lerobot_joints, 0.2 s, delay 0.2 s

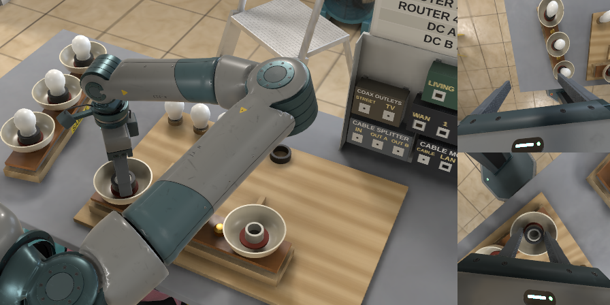R joints 107 23 -101 123 -79 78 145, 456 -44 967, 0 0 -100, 74 67 0, 57. L joints -28 135 37 90 129 -90 25, 564 411 1205, 0 0 -100, 0 -100 0, 128. Torso joints 665. Base. Camera -264 -633 1917, 65 31 -70, 43 -90 -1
{"right_j1.pos": 106.9, "right_j2.pos": 23.0, "right_j3.pos": -101.3, "right_j4.pos": 122.9, "right_j5.pos": -79.4, "right_j6.pos": 77.8, "right_j7.pos": 145.2, "right_grip.pos": 45, "left_j1.pos": -28.0, "left_j2.pos": 135.1, "left_j3.pos": 36.6, "left_j4.pos": 89.9, "left_j5.pos": 128.7, "left_j6.pos": -89.6, "left_j7.pos": 24.9, "left_grip.pos": 100, "t1.pos": 664.6, "forward.pos": 0.0, "left.pos": 0.0, "turn_left.pos": 0.0}

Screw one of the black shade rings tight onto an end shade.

{"right_j1.pos": 103.6, "right_j2.pos": 23.7, "right_j3.pos": -97.4, "right_j4.pos": 122.5, "right_j5.pos": -80.1, "right_j6.pos": 81.6, "right_j7.pos": 85.4, "right_grip.pos": 45, "left_j1.pos": -28.0, "left_j2.pos": 135.2, "left_j3.pos": 36.6, "left_j4.pos": 89.8, "left_j5.pos": 128.7, "left_j6.pos": -89.6, "left_j7.pos": 24.9, "left_grip.pos": 100, "t1.pos": 663.9, "forward.pos": 0.1, "left.pos": 0.0, "turn_left.pos": 0.0}
